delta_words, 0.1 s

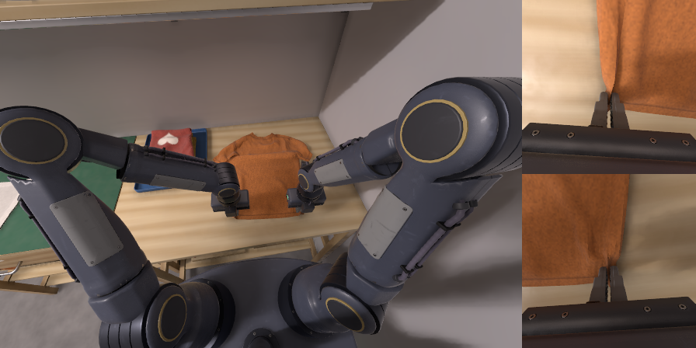R 137 630 300, -1 100 6, 100 0 10, 4. L -92 629 287, 0 100 7, 100 0 10, 4. Base. Head -7 54. Camera 1451, 0 81 58, 100 0 0

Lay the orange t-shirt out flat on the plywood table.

R right 2 near 17 tipnear 1 open 2 L right 2 near 19 tipnear 1 open 2 B500500500
